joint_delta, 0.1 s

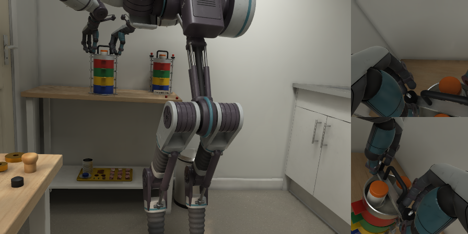R joints 125 16 -99 104 -119 58 -111, 685 226 1038, 0 10 -99, 85 52 5, 30, tips 22 33 153, 34 83 155, 9 83 155. L joints -22 116 41 121 56 -66 97, 701 374 1037, 9 -4 -99, -85 -53 -6, 29, tips 21 -33 153, 34 -82 155, 10 -83 154. Torso joints 445. Base. Camera -1094 407 1023, 93 -30 -20, -29 -95 7

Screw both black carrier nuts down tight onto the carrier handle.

R500500500500500500500494t500505500i500495500m500496500 L500500500500500500500495t500496500i500504500m500503500 B500500500
